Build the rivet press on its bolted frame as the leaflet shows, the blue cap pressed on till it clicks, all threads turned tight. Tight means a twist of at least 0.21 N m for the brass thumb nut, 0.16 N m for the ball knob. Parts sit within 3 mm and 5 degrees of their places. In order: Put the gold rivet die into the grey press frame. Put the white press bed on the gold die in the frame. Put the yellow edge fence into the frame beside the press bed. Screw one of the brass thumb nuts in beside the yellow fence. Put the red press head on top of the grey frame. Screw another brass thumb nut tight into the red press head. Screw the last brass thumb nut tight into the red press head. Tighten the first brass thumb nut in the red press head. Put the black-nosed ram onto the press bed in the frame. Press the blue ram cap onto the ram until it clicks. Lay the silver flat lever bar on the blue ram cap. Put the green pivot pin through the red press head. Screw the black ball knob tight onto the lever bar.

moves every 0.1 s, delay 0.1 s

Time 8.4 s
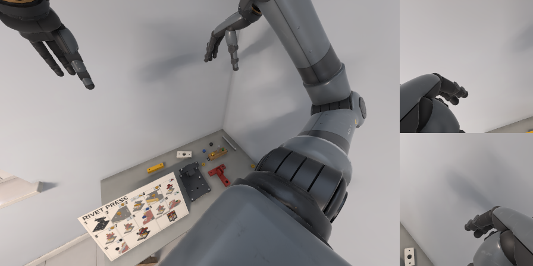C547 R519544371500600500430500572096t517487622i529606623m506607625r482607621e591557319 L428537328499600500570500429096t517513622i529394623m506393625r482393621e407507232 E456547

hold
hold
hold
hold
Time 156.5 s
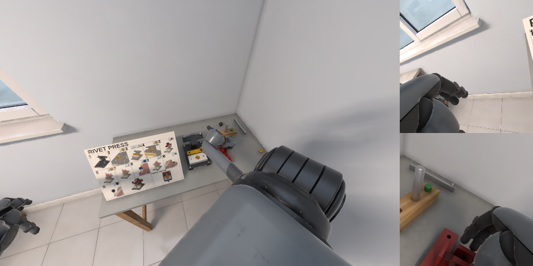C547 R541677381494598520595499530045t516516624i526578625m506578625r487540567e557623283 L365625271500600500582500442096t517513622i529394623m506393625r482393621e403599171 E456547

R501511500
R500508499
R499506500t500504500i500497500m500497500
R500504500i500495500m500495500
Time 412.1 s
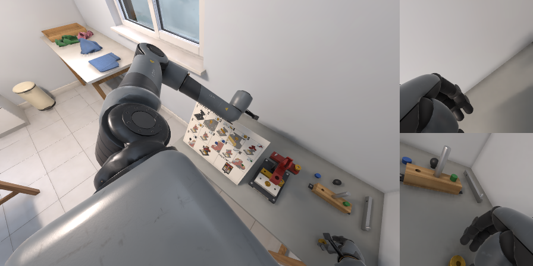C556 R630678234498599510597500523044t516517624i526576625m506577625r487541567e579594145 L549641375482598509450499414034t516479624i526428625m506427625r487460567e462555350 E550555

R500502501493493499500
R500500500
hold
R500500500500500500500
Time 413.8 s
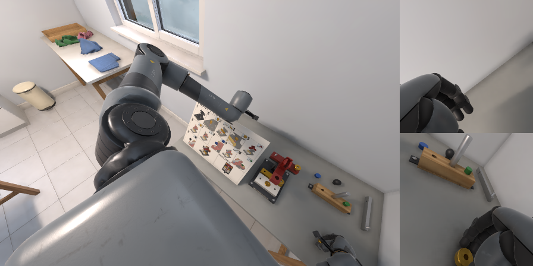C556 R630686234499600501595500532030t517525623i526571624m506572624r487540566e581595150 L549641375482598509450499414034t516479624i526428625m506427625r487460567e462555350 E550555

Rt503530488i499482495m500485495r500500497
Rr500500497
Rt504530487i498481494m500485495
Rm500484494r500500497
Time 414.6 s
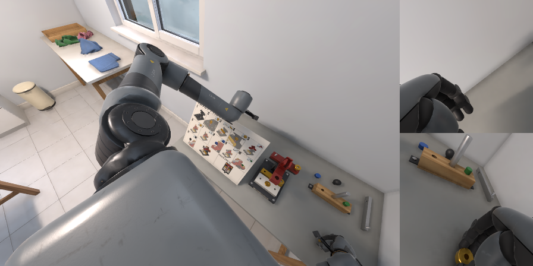C556 R630686234500600501595500532018t517531622i525566624m506565623r487540558e581596150 L549641375482598509450499414034t516479624i526428625m506427625r487460567e462555350 E550555

R500496500
R500491500500499500500
R500483500500498500500r500502499
R500475500500496500500
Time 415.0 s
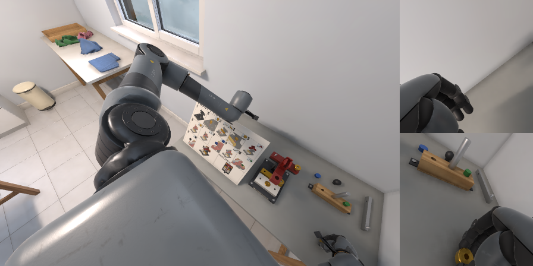C556 R630683234499600501594500533018t517531622i525566624m506565623r487541557e582594149 L549641375482598509450499414034t516479624i526428625m506427625r487460567e462555350 E550555

R499467502500494500500
R498461505500493500500e513472490
R495457512500490500500
R492455521500488500500
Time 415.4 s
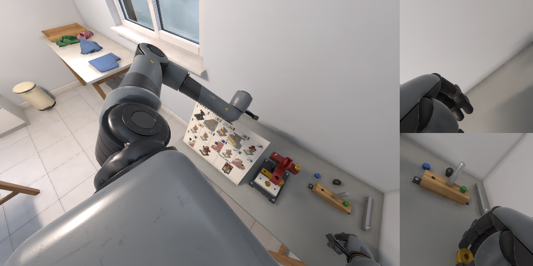C556 R630668235500600501591500542018t517531622i525566624m506565623r486543556e585585145 L549641376482598509450499414034t516479624i526428625m506427625r487460567e462555350 E550555

R488460530500487501500
R486467537499486501500
R483475543500484500500
R482481546500484500500e516506525
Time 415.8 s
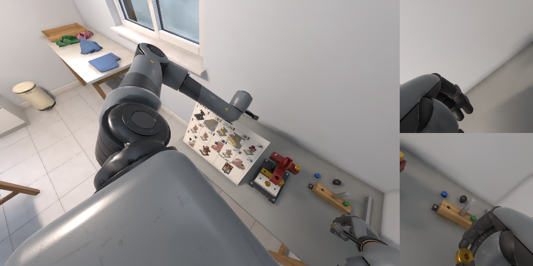C556 R624652249499600501580500559018t517531622i525566624m506565623r486543556e592578147 L549641375482598510450499414034t516479624i526428625m506427625r487460567e463555350 E550555

R482484548500483500500e517507529
R482485548500483500500e516508531
R481485547500483500500
R481485548501483500500
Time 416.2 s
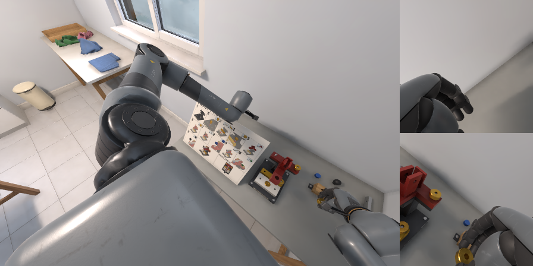C556 R616645270500600500563500578018t517531622i525566624m506565623r486543556e599582159 L549641375482598509449499414034t516479624i526428625m506427625r487460567e462555350 E550555

R481485547501483501500
R481485547500483501500
R481485548500484500500t504530487m500485494
R481486548500485500500e510497543
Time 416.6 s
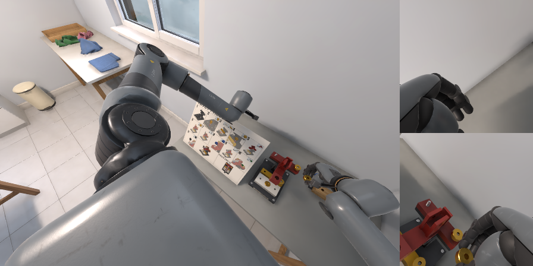C556 R608639290499600500541500591018t517531622i525566624m506565623r486543556e604584175 L549641376482598510450499414034t516479624i526428625m506427625r487460567e462555350 E550555

R481487548501485500500
R482490547501486500500
R482501545501488500500
R484513540500490500500
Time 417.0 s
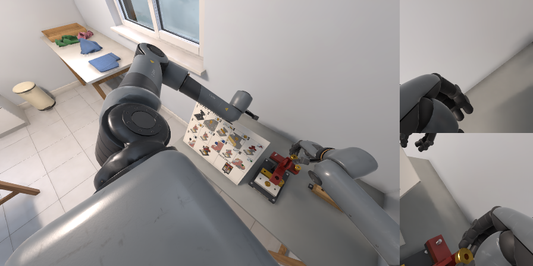C556 R600634311499600501520500598018t517531622i525566624m506565623r486543556e607583195 L549641375482598510450499414034t516479624i526428625m506427625r487460567e462555350 E550555

R489522528500492500500
R494527515501494500500
R498525506501496500500
R500519501501497500500
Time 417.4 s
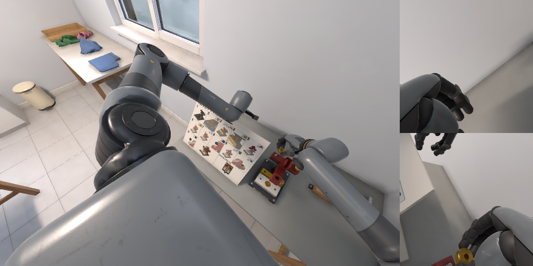C556 R595644322499600500508500600018t517531622i525566624m506565624r486543556e604586208 L549641375482598509450499414034t516479624i526428625m506427625r487460567e462555349 E550555

R500510499
hold
hold
Rt504529488
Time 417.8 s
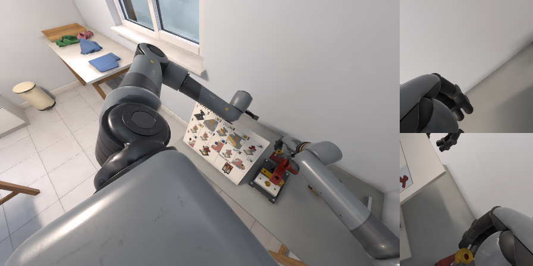C556 R595648322499600501506499600018t517531622i525566624m506565624r486543556e602588209 L549641375482598509450499414034t516479624i526428625m506427625r487460567e462555350 E550555

hold
R501501499502500499500
R500503499503500499500
R499504499504500499500
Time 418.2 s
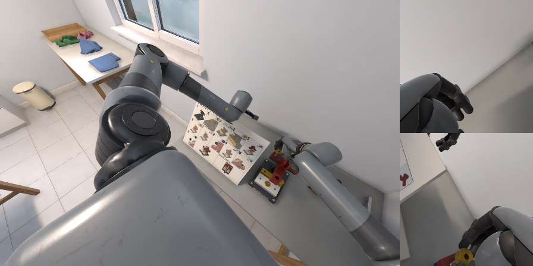C556 R595649322500600503506497600018t517531622i525566624m506565623r486543556e602589207 L549641375482598509450499414034t516479624i526428625m506427625r487460567e462555350 E550555

R500504499504500499500
R500504499
R500503499
R501502499i499483495m500486494
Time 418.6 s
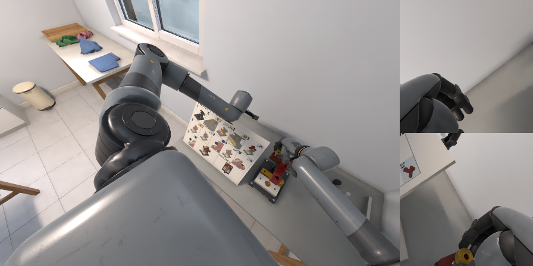C556 R595650322501600507506493600018t517531622i525566624m506565623r486543556e601590206 L549641375482598509450499414034t516479624i526428625m506427625r487460567e462555350 E550555

hold
R501502500
R501502502
R500502502t504528488
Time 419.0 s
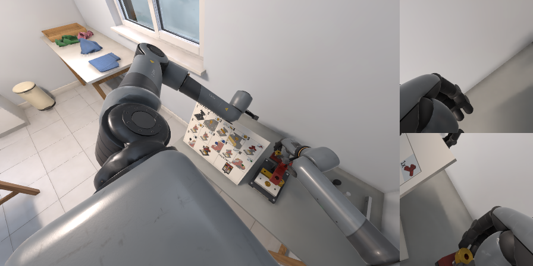C556 R596650322501600507506493600018t518531622i525566624m506565623r486543556e602591206 L549641376482598509450499414034t516479624i526428625m506427625r487460567e463555350 E550555

R499502501t504527489i499484494m500487494
R499502500
R499503499
R500502499
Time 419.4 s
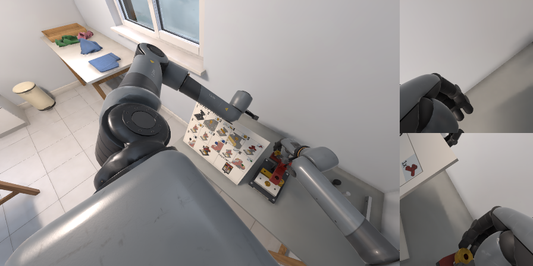C556 R595651322501600507506493600018t518531622i525566624m506565623r486543556e601591206 L549641375482598509450499414034t516479624i526428625m506427625r487460567e462555350 E550555

R501500499
R501501500t502529488
R500503501
R500504501
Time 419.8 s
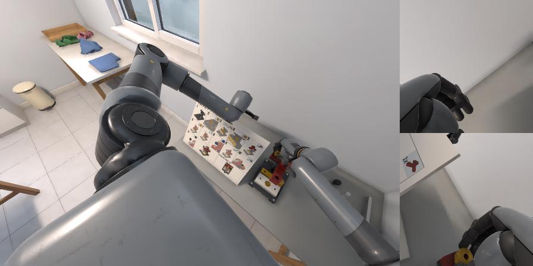C556 R595652322501600507506493600018t518531622i525566624m506565623r486543556e601591206 L549641376482598509449499414034t516479624i526428625m506427625r487460567e463555350 E550555

hold
R501501500
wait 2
R500501501497522501500t502523492i499486496m500489496e489513505
R500501502494544503500t502519494i499488497m500491497
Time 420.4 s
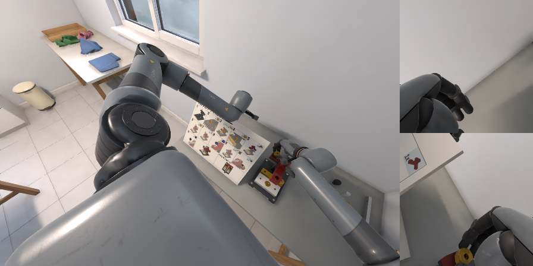C556 R595653322501600507506493600018t518531622i525566624m506565623r486543556e601591206 L549641376482598510450499414034t516479624i526428625m506427625r487460567e463555350 E550555

R500500502496552502500t501516495i499490497m500493497
R500500502499549500500t501512497i500493498m500495498
R500500501500532500500t500505499i500498500m500498500
R500500500500509500500t501501499i500501500m500501500
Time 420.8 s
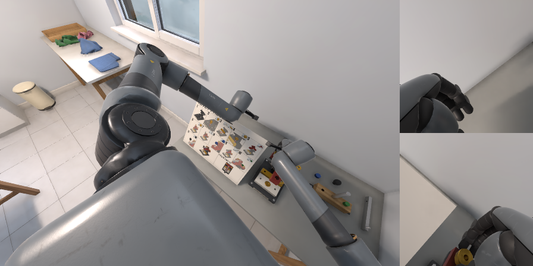C556 R595652322499600501568500574020t517529623i525565624m506565623r486543556e590601213 L549641375482598509450499414034t516479624i526428625m506427625r487460567e463555350 E550555

R501500500500481500500t501500499i500502500m500501500e513491490
R501501500500459500500t501500500i500503500m500502500
R501500499500449500500t500499500i500503500m500503500e531473483
R501499499501451500500t499498501i500498500m500502501r500497511
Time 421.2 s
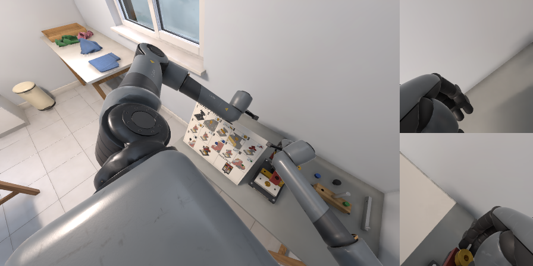C556 R595653323499600500543500590024t518527623i525568624m506567624r486543556e596596210 L549641376482598510450499414034t516479624i526428625m506427625r487460567e463555350 E550555

R502498500501470500500t500506499m500498500r500497510
Rt501520494i499490497m500490497r500498506
Rt503533487i499484495m500484494r500501498
R499499500500503501500t504534486i499483494m500486494r500500497
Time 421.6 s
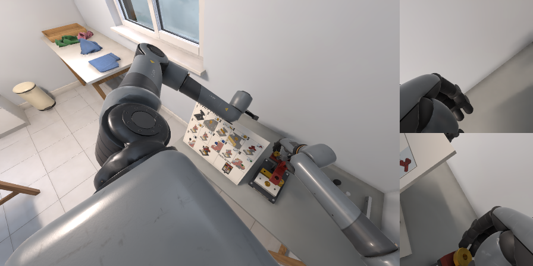C556 R595653322500600500508500600021t517528623i525567624m506565623r487540565e600591209 L549642375482598509450499414034t516479624i526428625m506427625r487460567e462555350 E550555

R499499501500521501500t504530488i499484495m500488495r500500497
R499499502500540500500t503522493i499487497m500491497r500500497
R499499502500550499500t504521493i499488497m500492497
R499499502501548499500t503516495i499492498m500494498e472521520
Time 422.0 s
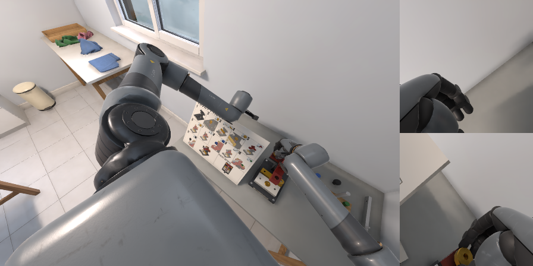C556 R595653322499600500537500593019t516530623i525566624m506563623r487540561e595597210 L549641376482598510450499414034t516479624i526428625m506427625r487460567e462555350 E550555

R499499501501531499500t501506499i500497499m500498499r500500501
R500499501500509500500t501500500i500501500m500500499r500500502
R500500501500482500500t501499500i500502500m500501500
R500500500500459500500t501499500i500502500m500502500
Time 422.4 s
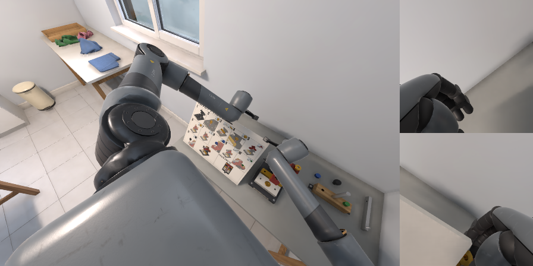C556 R595652322499600501574500568021t515528623i525566624m506564623r487541561e588602215 L549641375482598509450499414034t516479624i526428625m506427625r487460567e463555350 E550555

R501500499500449500500t500499499i500503500m500503500e531473484
R501499499500451500500t501500500i500498500m500502501r500500505
R501499500501470500500t501507499m500499500
Rt503521495i499490498m500492498r500500502
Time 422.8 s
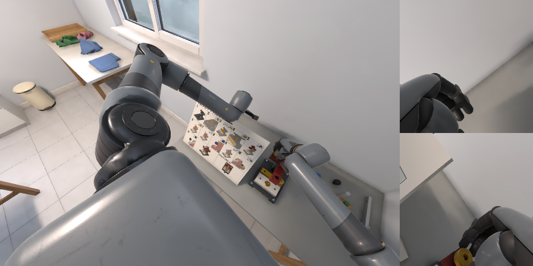C556 R595653322500600500516500599025t516526623i525568624m506567623r487541562e599592209 L549641376482598510449499414034t516479624i526428625m506427625r487460567e462555350 E550555

R499500500500499501500t504533487i499485495m500485494r500500497
R499499500500504501500t505535485i499483494m500486494r500500497
R499500501500522500500t505531487m500488495r500500497
R499500502500541500500t505527490i499484495m500489496r500500497
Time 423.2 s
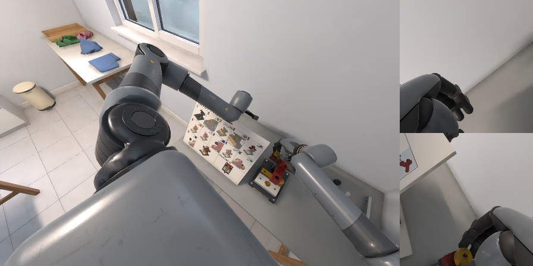C556 R595653322499600501509499600018t515530622i525566624m506564623r487541563e600591209 L549641376482598510450499414034t516479624i526428625m506427625r487460567e462555350 E550555

R498499502500550500500t505524491i499488496m500492497e472526515
R499500502500549500500t504517495i499492498m500495498
R499500502500532499500t501506498i500497499m500498499r500500501
R500499502500509499500t500500499i500501500m500500499r500500502
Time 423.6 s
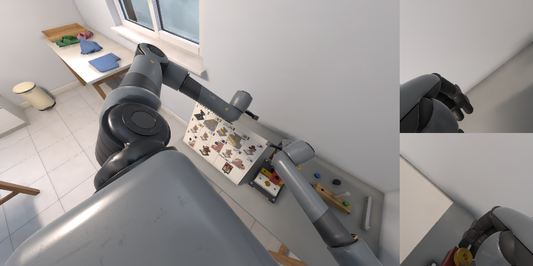C556 R595653323498600501568501574019t515529623i525566624m506563623r487541560e590601214 L549641376482598510450499414034t516479624i526428625m506427625r487460567e463555350 E550555

R500500501500481500500t500499500i500502500m500500499
R500500500500459500500t501500500i500502500m500501500e525483482
R501499499500450500500t501499500i500503500m500502500
R501499499501452500500t502500501i500498501m500504502r500500505
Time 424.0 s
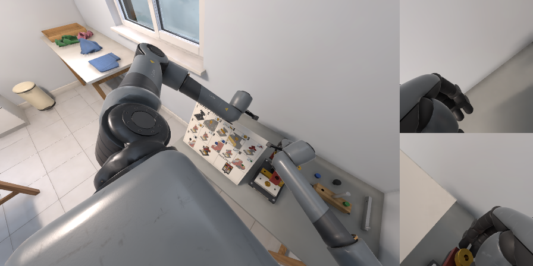C556 R595653323499600500551500586024t514526623i525568624m506565623r487541562e593599211 L549641375482598509449499414034t516479624i526428625m506427625r487460567e462555350 E550555

R500499500501470501500t502506500i500497500m500500501r500500504
Rt503521494i499490497m500492498r500500501
R500500500t505534487i499484495m500484494r500500497
R500500500500504500500t504532487m500487495
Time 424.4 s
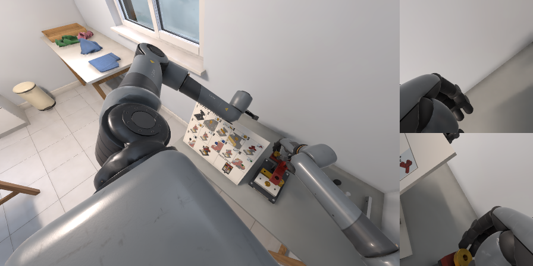C556 R595653322499600501507499600022t516528623i525566624m506566624r487541566e600591209 L549641375482598509450499414034t516479624i526428625m506427625r487460567e462555350 E550555

R500500501500522500500t504528490m500489496r500500497
R499500502500541500500t504525491i499487496m500491496r500500497e479524506
R499500502500550500500t504521493i499490497m500493497
R500500502500549500500t503515496i500494498m500495498
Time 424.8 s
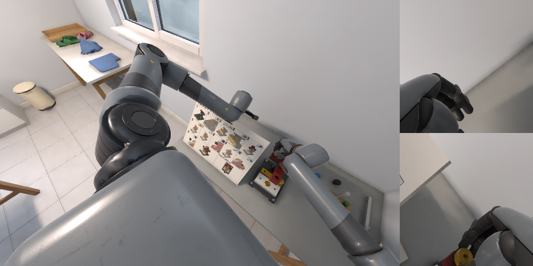C556 R595653322499600501537500593019t515529623i525565624m506564623r487541562e596596210 L549641376482598510450499414034t516479624i526428625m506427625r487460567e462555350 E550555

R500500501500532499500t501505499i500498500m500498500r500500501
R500500501500509499500t501500500i500501500m500499500
R501500500500482499500t501499500i500502500m500501500
R501500500500460500500t501499500i500502500m500501500r500500501e525482482
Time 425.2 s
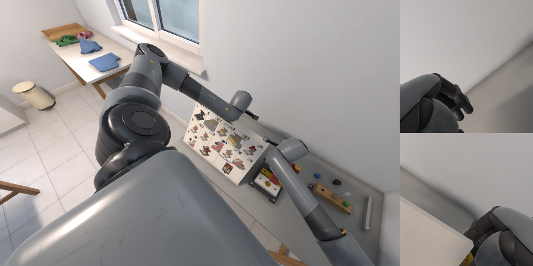C556 R595652323499600501573500568021t514528623i525566625m506565624r487540561e588602215 L549641375482598509450499414034t516479624i526428625m506427625r487460567e463555350 E550555

R501500499500449500500t500499500i500503500m500503500
R501500499500451500500t502501500i500498500m500501501r500500505
R501499500501470501500t502507499m500498500
Rt503518496i499492499m500492498r500500501
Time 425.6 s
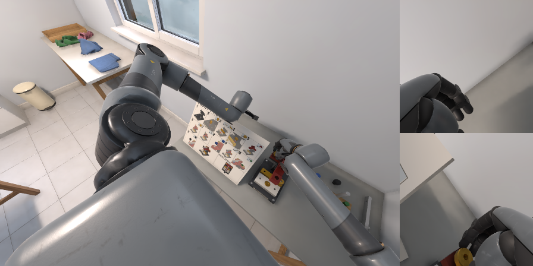C556 R595653322500600500516500599025t515526624i525568624m506567624r487540563e599593209 L549641376482598510450499414034t516479624i526428625m506427625r487460567e462555350 E550555

Rt503528490i499488496m500488495r500500497
R499499500500504500500t503528490i499487496m500489495r500500497
R499500501499522500500t503523492i499488496m500491496r500500497
R499500502499541500500t504519494i499490497m500492497r500500497
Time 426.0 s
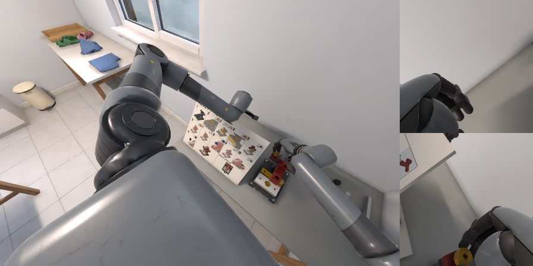C556 R595653322499600501509499600019t515530623i525566624m506564623r487540563e600591209 L549642376482598509450499414034t516479624i526428625m506427625r487460567e462555350 E550555

R499499502500550500500t504517495i499492498m500494498e472527514
R499499502501548499500t503512497i500495499m500496499
R499499502501531499500t501504499i500498500m500499500r500500501
R500499502500510499500t499500500i500501500m500500499r500500502
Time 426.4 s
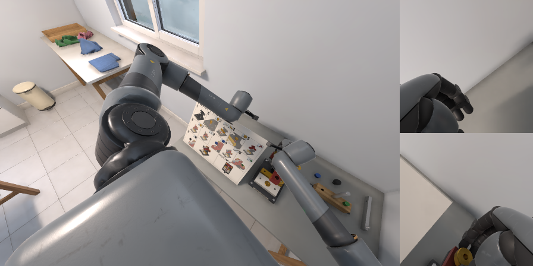C556 R595653323499600501567500574019t515529623i525566624m506564624r487540560e590601214 L549641376482598510450499414034t516479624i526428625m506427625r487460567e463555350 E550555

R500500501500482500500t500499500m500501500
R500500500500459500500i500502500m500502500e526482482
R501500499500450500500t501499500i500503500m500502500
R502499499500452500500t503502500i500498500m500501501r500500505
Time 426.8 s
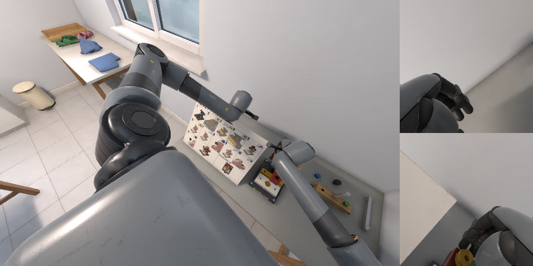C556 R595653323499600501551500586024t514527624i525567624m506566624r487540562e593599211 L549641375482598509450499414034t516479624i526428625m506427625r487460567e463555350 E550555

R501499500501470500500t503507499i500498500m500499500r500500504
Rt503517496i499493499m500494499r500500501
Rt503526492i499489497m500489496r500500497
Rt503526491i499488496m500490496
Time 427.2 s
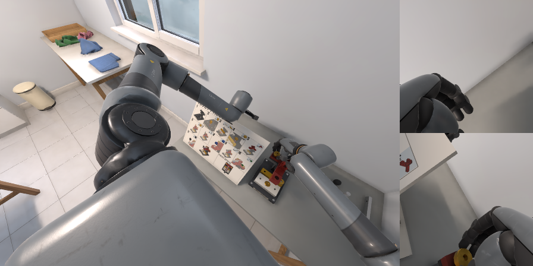C556 R595653322500600501507499600022t516528624i525567625m506565624r487540566e600591209 L549641375482598509450499414034t516479624i526428625m506427625r487460567e462555350 E550555

Rt503522493i499489497m500491497r500500497
Rt503518495i499492498m500493498r500500497
R500499501500503500500t503514496i500494498m500495498
R500500501499521500500t503512497i500495499m500496499r500500497
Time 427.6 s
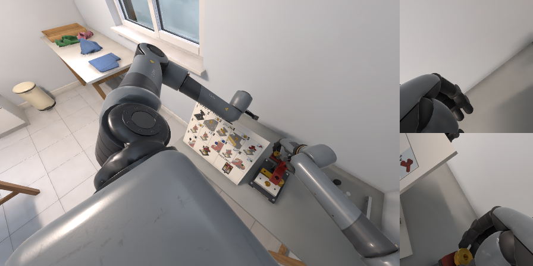C556 R595653322499600501508499600020t516529624i525566624m506564624r487540561e600591209 L549641376482598509450499414034t516479624i526428625m506427625r487460567e462555350 E550555

R499500501499541500500t502509498i500496499m500497499
R499500501500550500500t502508498i500497499m500498499r500501497e472526513
R499500502501549500500t501506499i500498500m500499500r500501499
R499500502501532499500t500502500i500499500r500500501
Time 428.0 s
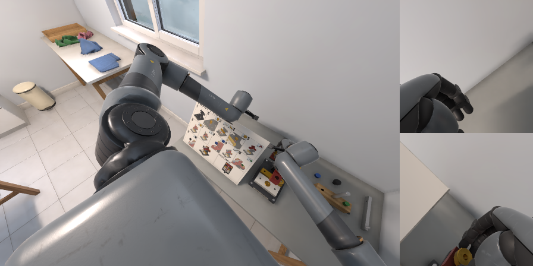C556 R595653323498600500561501579021t516528624i525567624m506565624r487541558e593599212 L549641376482598510450499414034t516479624i526428625m506427625r487460567e462555350 E550555

R499500501500509499500t501500500i500501500m500501500
R500500500500481500500t501500500i500502500
R501500500500460500500t501499500i500503500m500502500e526482482
R502500499500450500500t501498500i500503500m500502500
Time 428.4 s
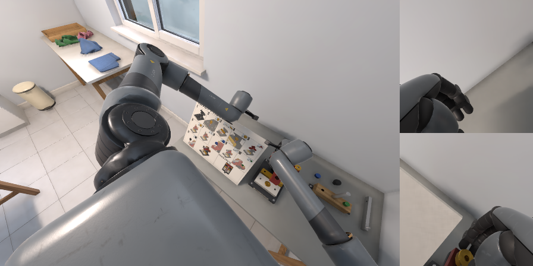C556 R595653323499600501559500581024t516527624i525568625m506566624r487541559e590601213 L549642375482598509449499414034t516479624i526428625m506427625r487460567e463555349 E550555

R502499499500451500500t501503499i500497500m500501500r500500507
R501499500501470500500t501507499i500498500m500498500
R501499500t501516496i499494499m500493498r500500504
Rt502524492i499491497m500489496r500501498
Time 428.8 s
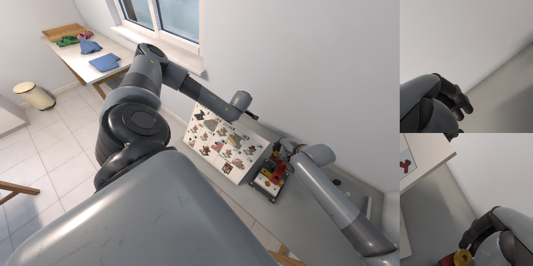C556 R595653322499600501508499600023t517527624i525567625m506566624r487540565e600591209 L549641375482598509449499414034t516479624i526428625m506427625r487460567e462555350 E550555

R500499500500504500500t503526491i499489497m500490496r500500497
R500500501500521500500t502522493i499491498m500491497r500500497
R500500502500540500500t502519494i499492498m500492497r500500497
R500499502500550500500t502517495i499493498m500493498e472526515
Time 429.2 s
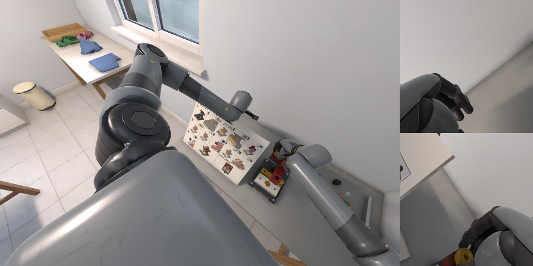C556 R595653322499600501528500596019t516530623i525566624m506564624r487541562e598594209 L549641376482598509450499414034t516479624i526428625m506427625r487460567e462555350 E550555

R500499502500549500500t502512497i500496499m500496499
R500500502500532499500t501504499i500499499m500498499r500500501
R500499501500510499500t501500500i500501500m500500499r500500502
R501500500500481500500t501499500i500502500m500501500
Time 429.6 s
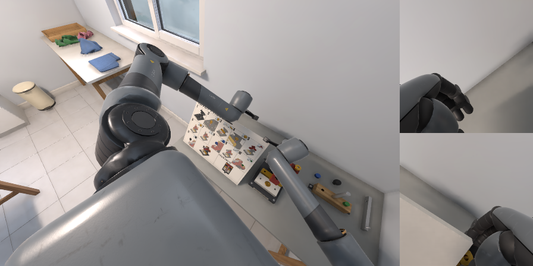C556 R595653323499600501574500567021t515528624i525566624m506565624r487541561e588602215 L549641375482598509450499414034t516479624i526428625m506427625r487460567e463555350 E550555

R501500500500459500500t501499500i500502501m500502500e526482482
R501500499500450500500t500499499i500503500m500503500
R502499499500452500500t500502499i500499500m500501500r500499505
R502499500501470500500t501506499m500498500r500499504
